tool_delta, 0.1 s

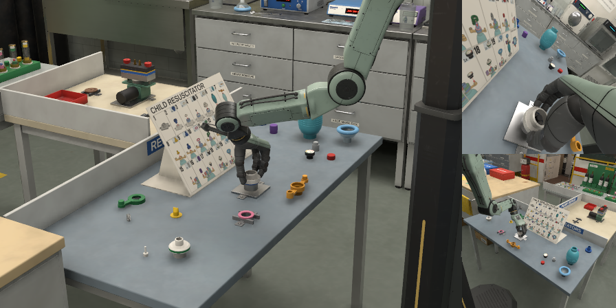R 42 940 2058, 0 100 0, 65 0 76, 51, tips 18 22 148, 32 91 150, 9 92 150, -13 51 67. Base. Camera 994, -1 39 92, 100 2 0

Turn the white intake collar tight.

R499500500500500501501t499499500i500500500m499501500r500500500
